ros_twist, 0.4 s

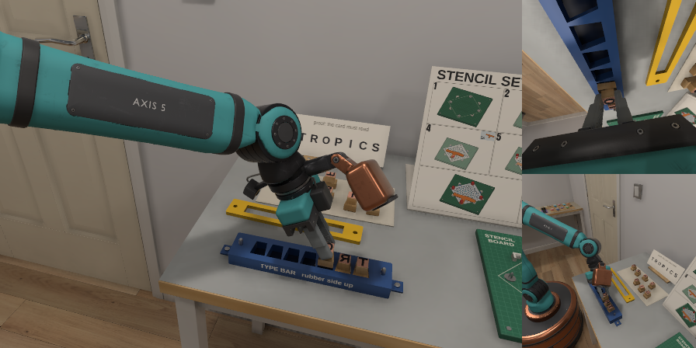R 634 46 60, 41 -26 -87, 54 84 0, 21. Camera 369 -419 542, 26 80 -54, 96 -29 2

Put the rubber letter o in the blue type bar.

twist: {linear: {x: 0.000, y: 0.000, z: -0.026}, angular: {x: 0.00, y: 0.00, z: 0.00}}
gripper: {position: 0.001}
